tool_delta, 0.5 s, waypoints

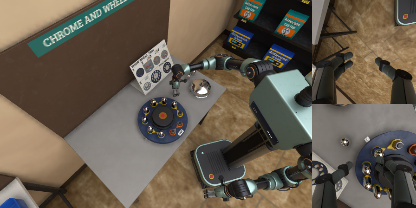R 145 1117 761, 0 100 0, 20 0 -98, 53, tips 0 -35 145, 12 34 147, -12 35 147. L 325 1131 45, -33 94 -8, 94 33 -3, 52, tips 0 35 146, 12 -34 146, -12 -34 146. Base. Camera 1292, 0 87 50, 100 0 0

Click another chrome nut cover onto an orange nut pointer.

R545421561500499515501t500500500i500500500m500501500 L500500500500500500501t500499500i500500500m500500500 B500500500
